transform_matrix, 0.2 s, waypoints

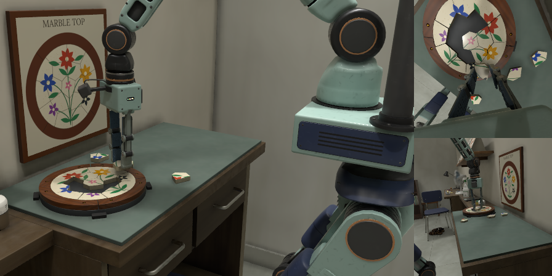R 513 164 80, 1 0 -100, 90 -43 1, 37. Base. Camera -116 1009 468, 41 -86 -31, -90 -44 4
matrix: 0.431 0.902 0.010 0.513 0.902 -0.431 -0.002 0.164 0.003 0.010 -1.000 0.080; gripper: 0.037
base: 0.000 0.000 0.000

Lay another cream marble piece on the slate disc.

matrix: -0.004 1.000 0.005 0.504 1.000 0.004 0.007 0.213 0.007 0.005 -1.000 0.073; gripper: 0.032
